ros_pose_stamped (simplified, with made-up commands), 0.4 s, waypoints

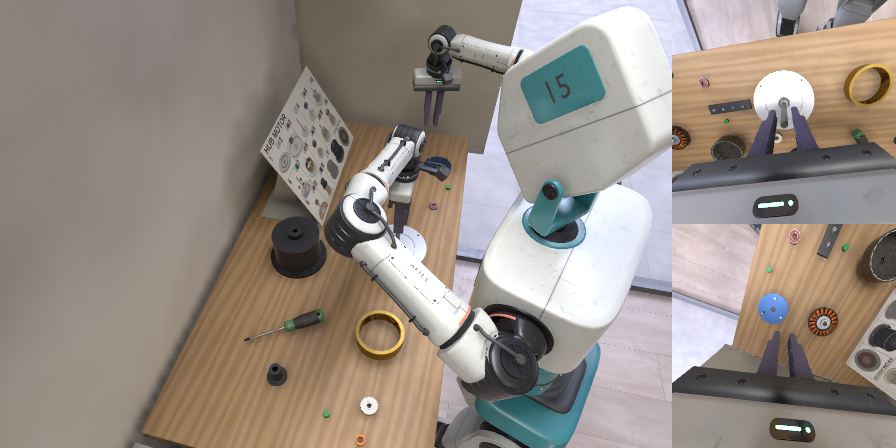R 522 -497 162, 0 0 -100, 84 54 0, 16. L 396 -88 159, 0 0 -100, -35 94 0, 28. Base. Camera 54 625 1052, 40 -52 -75, -82 -57 -4
right_pose: {position: {x: 0.5221, y: -0.4974, z: 0.1617}, orientation: {x: -0.478, y: -0.878, z: -0.002, w: 0.001}}
right_gripper: {position: 0.0157}
left_pose: {position: {x: 0.3964, y: -0.0880, z: 0.1586}, orientation: {x: 0.178, y: -0.984, z: -0.001, w: 0.000}}
left_gripper: {position: 0.0280}
base: {forward: 0.0000, left: 0.0000, turn_left: 0.000}

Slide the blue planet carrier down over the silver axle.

right_pose: {position: {x: 0.4908, y: -0.4916, z: 0.1137}, orientation: {x: -0.522, y: -0.851, z: -0.028, w: 0.042}}
right_gripper: {position: 0.0557}
left_pose: {position: {x: 0.3965, y: -0.0859, z: 0.2004}, orientation: {x: 0.174, y: -0.985, z: 0.002, w: 0.001}}
base: {forward: -0.0005, left: 0.0001, turn_left: 0.000}
